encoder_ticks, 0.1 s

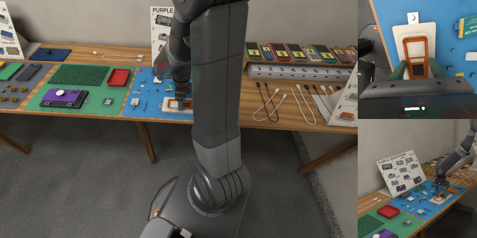R joints -55 30 106 0 44 -61, 336 279 30, 0 0 -100, 90 43 0, 60. Torso joints 368. Base. Camera -106 38 597, 51 29 -81, 50 -87 0
1425,2384,3254,2047,2551,1359,60,368,0,0,2048

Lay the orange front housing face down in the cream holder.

1425,2375,3253,2047,2560,1359,70,368,0,0,2048
